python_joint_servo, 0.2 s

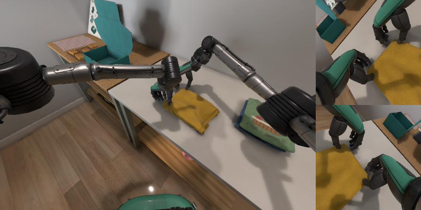R joints 80 28 -54 56 85 -84 -45, 631 -167 38, -18 -9 -98, 37 92 -15, 32, tips 15 24 124, 21 70 125, 4 71 125, -12 71 121, -28 73 109. L joints 103 10 -99 88 61 -81 106, 544 -75 37, -9 -17 -98, -92 -35 15, 32, tips 15 -23 124, 21 -70 126, 4 -71 125, -13 -71 122, -27 -73 109. Torso joints 180. Base. Camera 175 -6 421, 66 -5 -75, -6 -100 1
right.servo_j([1.398, 0.489, -0.945, 0.978, 1.492, -1.470, -0.782])
right.gripper.move(0.032)
right.move_thumb(0.015, 0.024, 0.124)
right.move_index(0.021, 0.070, 0.125)
right.move_middle(0.004, 0.071, 0.125)
right.move_ring(-0.012, 0.071, 0.121)
right.move_little(-0.028, 0.073, 0.109)
left.servo_j([1.793, 0.183, -1.727, 1.541, 1.073, -1.409, 1.854])
left.gripper.move(0.032)
left.move_thumb(0.015, -0.023, 0.124)
left.move_index(0.021, -0.070, 0.126)
left.move_middle(0.004, -0.071, 0.125)
left.move_ring(-0.013, -0.071, 0.122)
left.move_little(-0.027, -0.073, 0.109)
torso.move(0.180)
base.move(0.000, 0.000, 0.000)

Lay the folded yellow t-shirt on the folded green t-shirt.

right.servo_j([1.391, 0.484, -0.949, 0.971, 1.483, -1.464, -0.787])
right.move_thumb(0.015, 0.023, 0.124)
right.move_middle(0.005, 0.070, 0.125)
right.move_ring(-0.013, 0.072, 0.121)
left.servo_j([1.782, 0.180, -1.732, 1.533, 1.071, -1.404, 1.854])
left.move_thumb(0.015, -0.024, 0.125)
left.move_ring(-0.013, -0.072, 0.122)
